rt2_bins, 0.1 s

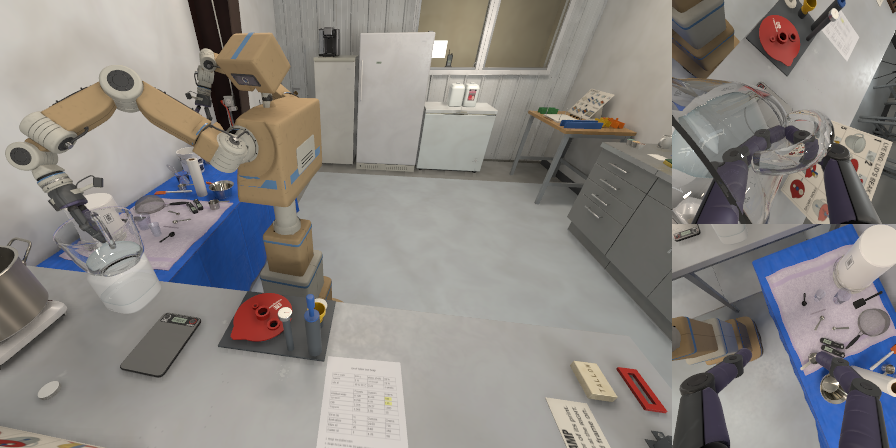R 493 -186 448, 12 37 -92, 95 -32 0, 75, tips 0 -46 146, 0 45 147. L 254 575 371, -48 10 -87, -63 65 42, 0, tips 0 7 146, 0 -8 146. Base. Camera -505 991 807, 22 -80 -56, -97 -26 -1

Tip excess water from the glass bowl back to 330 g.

0 128 128 128 128 128 128 105 128 128 128 128 128 128 128 128 128 128 128 128 255 128 128 128 128 128 128 128 128 128
